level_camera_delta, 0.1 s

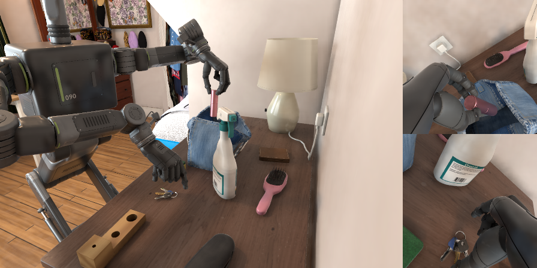R -104 424 612, 1 100 0, 91 -1 -40, 63, tips 15 -7 124, 15 99 125, 6 43 74, -10 40 66, -21 39 60. L 43 207 848, -5 99 -11, -92 -1 40, 17, tips 15 -30 124, 24 -61 125, 7 -63 125, -10 -43 56, -22 -42 51. Base. Camera 472, -1 40 92, 100 2 0

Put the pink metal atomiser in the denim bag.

R500504499500501500483t500512497i500488495m500501499r500500500l500500500 L499546497500500500485t503480493i499508497m499511495r500500500l501501501 B500500500
